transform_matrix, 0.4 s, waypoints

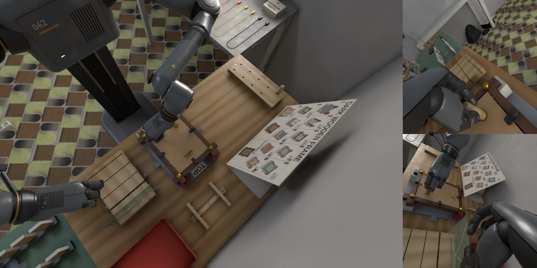R 540 -259 247, 1 1 -100, 49 87 1, 9, tips 17 28 108, 25 64 109, 6 44 75, -13 40 66. L 476 3 114, 2 0 -100, 15 99 0, 8, tips 17 -34 123, 25 -59 125, 6 -58 124, -13 -40 60. Base. Camera 751 -66 805, -22 26 -94, 68 73 4
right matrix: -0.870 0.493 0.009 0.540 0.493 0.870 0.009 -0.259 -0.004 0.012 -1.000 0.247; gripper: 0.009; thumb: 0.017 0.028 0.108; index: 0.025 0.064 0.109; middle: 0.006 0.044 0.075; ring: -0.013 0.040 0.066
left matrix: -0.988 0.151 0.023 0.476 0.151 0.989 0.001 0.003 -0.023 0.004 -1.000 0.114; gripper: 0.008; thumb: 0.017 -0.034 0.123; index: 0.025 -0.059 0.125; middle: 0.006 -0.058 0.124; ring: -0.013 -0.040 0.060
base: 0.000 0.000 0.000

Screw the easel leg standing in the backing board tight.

right matrix: -0.870 0.493 0.008 0.541 0.493 0.870 0.009 -0.259 -0.003 0.012 -1.000 0.247; index: 0.026 0.064 0.109; ring: -0.013 0.041 0.066
left matrix: -0.557 0.831 0.015 0.477 0.830 0.557 -0.018 0.003 -0.023 0.003 -1.000 0.115; gripper: 0.000; thumb: 0.020 -0.060 0.112; index: 0.024 -0.044 0.119; middle: 0.006 -0.045 0.118; ring: -0.013 -0.041 0.059
